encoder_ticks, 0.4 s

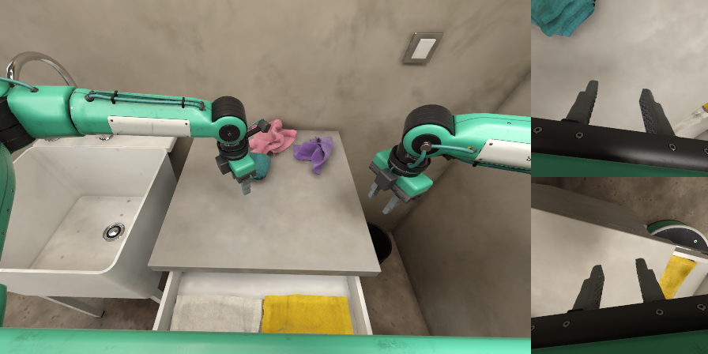R joints 105 61 -110 126 -88 81 -51, 457 -275 1006, 0 0 -100, -91 -41 0, 40. L joints 96 30 -102 111 88 -77 22, 527 74 987, 6 -3 -100, -85 -52 -4, 53. Torso joints 668. Base. Camera 134 0 1456, 66 1 -75, 2 -100 0
3244,2747,800,3487,1045,2965,1471,40,3140,2395,889,3308,3051,1167,2296,53,668,0,0,2048

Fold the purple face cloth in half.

3262,2784,785,3485,1046,2975,1320,40,3127,2280,896,3192,3040,1178,2454,56,669,0,0,2048
